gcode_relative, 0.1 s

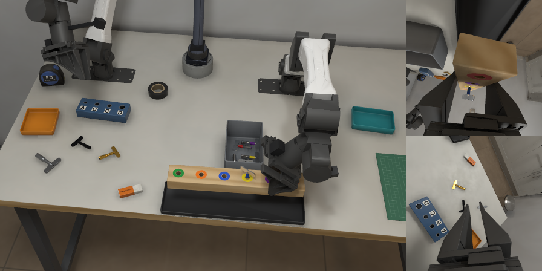R 315 -258 1033, 65 26 -72, 76 -31 58, 20. L 523 237 919, 1 -61 -79, 100 2 0, 52. Camera 1241 132 1855, -67 -6 -74, -10 100 1

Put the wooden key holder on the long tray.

T1 G91 G1 X0.0 Y0.0 Z0.0 A0.0 B0.0 C0.0 S19.8
T2 G91 G1 X2.4 Y0.6 Z-9.7 A0.0 B-0.4 C-0.2 S41.4
